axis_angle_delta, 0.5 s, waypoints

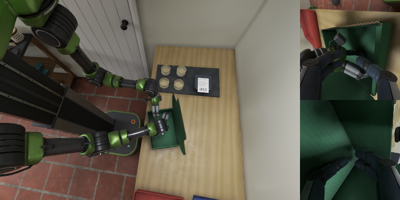R 518 95 822, 14 71 -69, 14 68 72, 13, tips 0 -12 142, 12 19 145, -12 17 146. L 459 84 918, 18 -68 -71, -1 72 -69, 27, tips 0 21 145, 12 -23 146, -12 -23 146. Base. Camera 532 -165 1881, -13 33 -93, 99 15 -9

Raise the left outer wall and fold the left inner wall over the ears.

right position: -0.2 -0.2 -0.3; rotation: -0.62 0.78 0.03 0.2; gripper: 3.5; thumb: 0.0 -2.0 0.5; index: 0.0 0.2 0.1; middle: 0.0 0.5 0.1
left position: 0.1 0.0 -0.1; gripper: 2.9; thumb: 0.0 0.1 0.0; index: 0.0 0.0 0.0; middle: 0.0 0.0 0.0
base: 0.0 0.0 0.0
